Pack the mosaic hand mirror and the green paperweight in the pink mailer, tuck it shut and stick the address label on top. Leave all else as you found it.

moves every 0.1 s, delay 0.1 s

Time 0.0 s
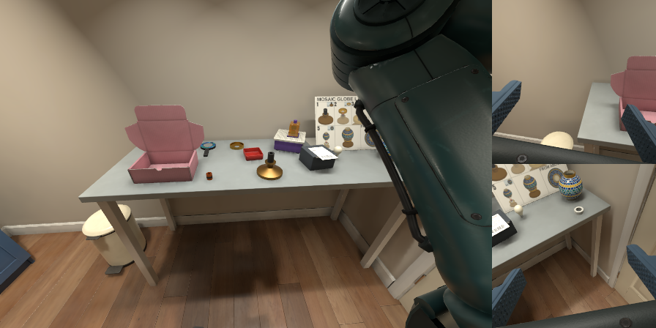C531 R614524297540550577591487460110e532493302 L369510294469510595592529527110e371575221 E486531

hold
R500497500 L500497500
R500491500e500491500 L500490500e500490500
R500482500e500482500 L500482500e500482500
R500477500e500478500 L500476500e499477500
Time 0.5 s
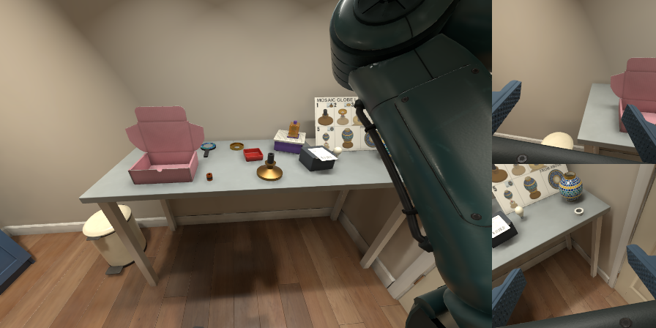C531 R614523297540550577591487460110e532494301 L369510294469510595592529527110e371576220 E486531

R500475500e499478499 L500475500e498474499
R500476500e499478499 L500477500e499476499
R500480500e500479500 L500481500e501481500
R500487500e502481502 L500487500e504488502
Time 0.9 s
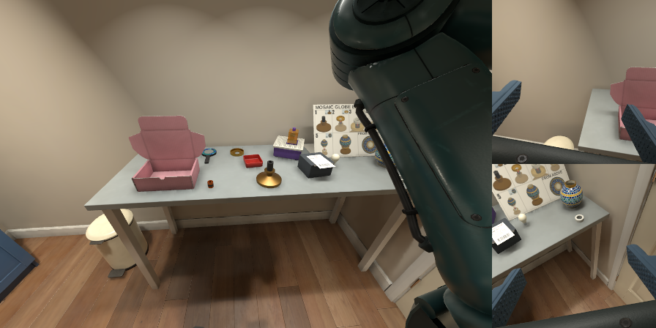C531 R614522297540550577591487460110e532494301 L369509294469510594592529527110e370574220 E486531

hold
hold
R500500500
hold
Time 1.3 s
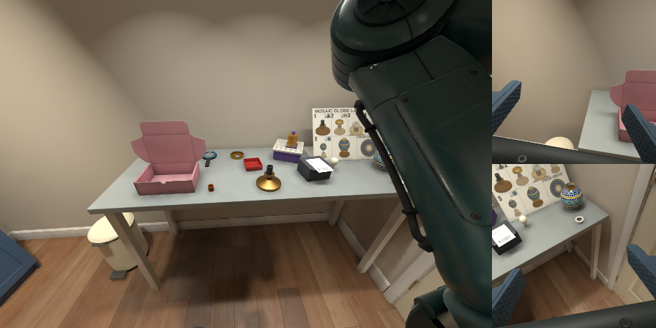C531 R614524297540550577591487460110e532493302 L369511294469510594592529527110e372576221 E486531

hold
B501500501
B508500507
B519499517
B532499528
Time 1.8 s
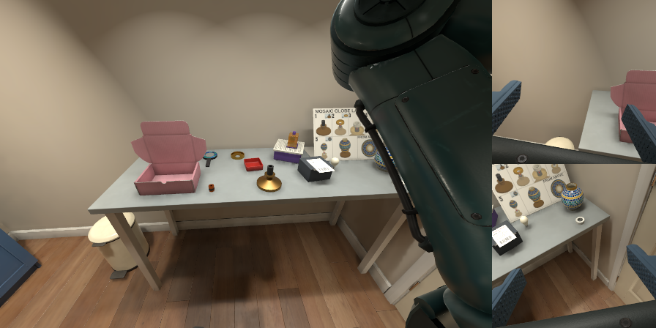C531 R614524297540549577591487460110e532493302 L369510294469510595592529527110e371576221 E486531

B543499537
B552499545
B559499551
B563499555
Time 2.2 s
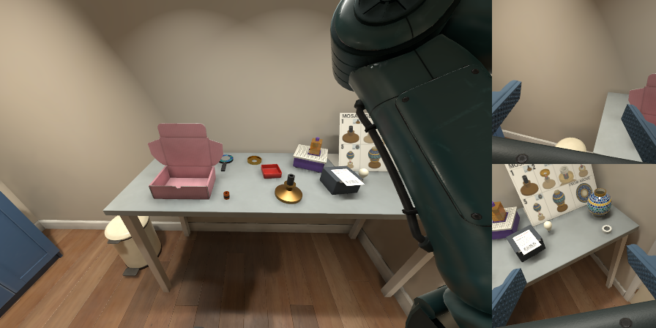C531 R614524297540550577591487460110e532493302 L369510294469510595592529527110e371576221 E486531

B565500557
B564500556
B562500554
B556500549
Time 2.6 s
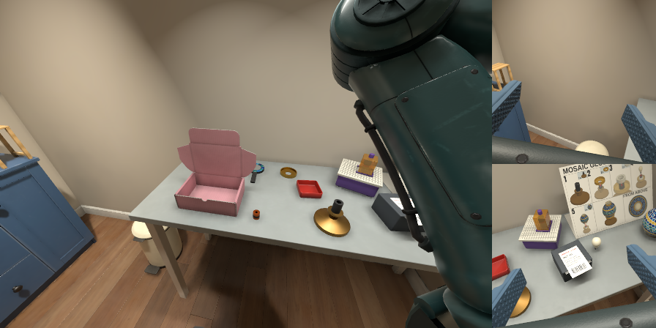C531 R614524297540550577591487460110e532493302 L369510294469510595592529527110e371575221 E486531

B549499543
B540499535
B529499526
B517500516
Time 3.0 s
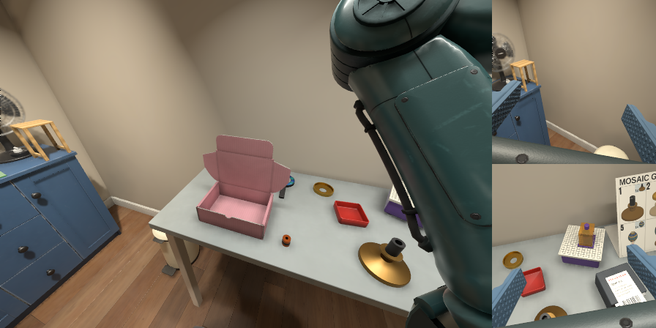C531 R614524297541550577591487460110e532493301 L369510294469510595592529527110e372575220 E486531

hold
hold
hold
hold
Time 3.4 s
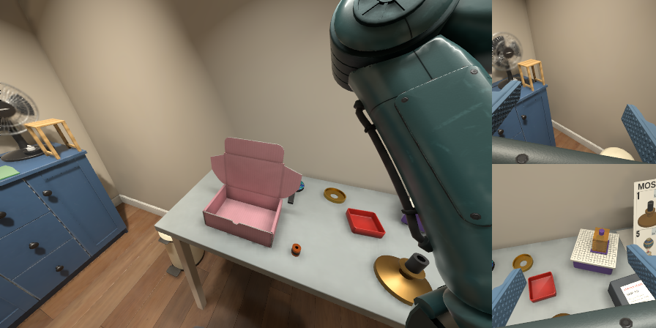C531 R614524297541550577591487460110e532493302 L369510294469510595592529527110e371575221 E486531

hold
hold
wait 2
R500502499499501501500
R501505498497501502500
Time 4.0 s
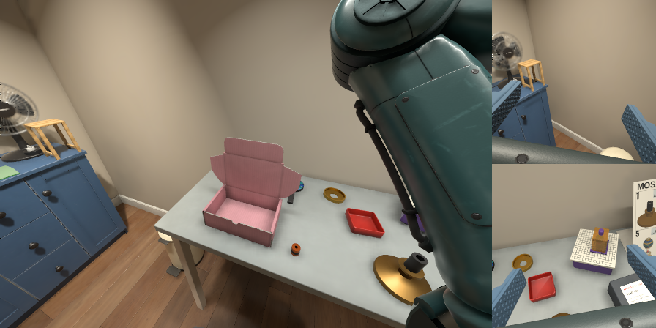C531 R614524297540550577591487460110e532493302 L369510294469510594592529527110e371575221 E486531

R502508497495502504500
R502511495493503505500
R502513493492505506500
R503515491490506507500e507512512
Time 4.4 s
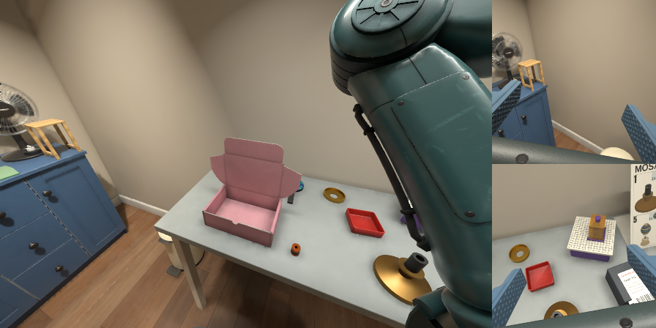C531 R615528296540558571590490458110e533495303 L369510294469510595592529527110e371575221 E486531

R503517488488507508500e509514513
R503519485486509509500e510515513
R503519481484511510500e511517514
R503519477483513511500e512519515
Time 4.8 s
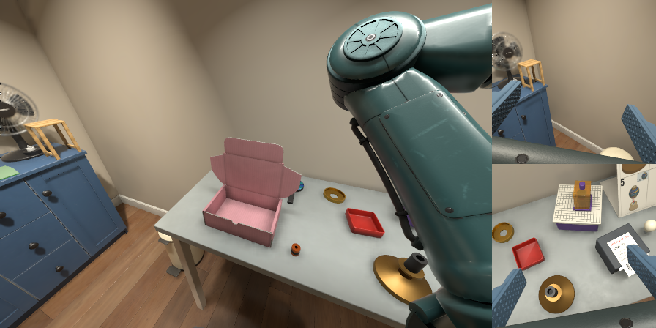C531 R616536290539575553586492449110e537500309 L369511294469510595592529527110e371576221 E486531

R502518473481515511500
R501516469479517510500
R500512465477519509500
R498507461476522508500
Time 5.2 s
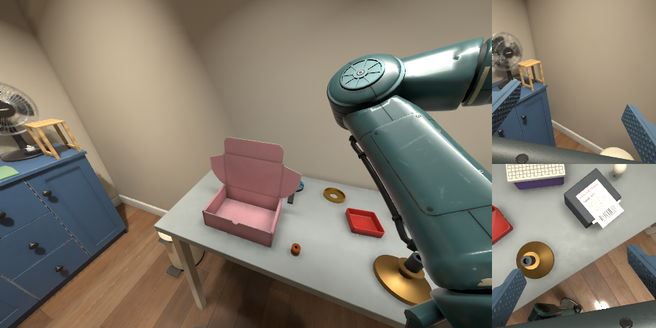C531 R617543278534592519573487433110e542509315 L369510294469510595592529527110e371575221 E486531

R496501459474524507500
R494493457472526506500
R491485456470528504500e523535510
R487476458468530501500e523538508
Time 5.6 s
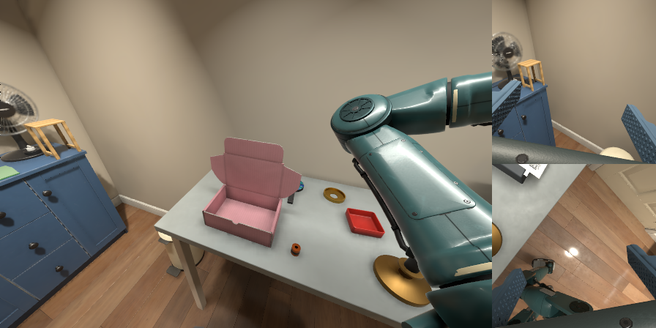C531 R615542259523593470547463420110e550523321 L369510294469510595592529527110e371575221 E486531

R484467462466531498500e525539505
R481457468463532495500e526541502
R476449477461533492500e526541499
R472442489459533489500e529542495
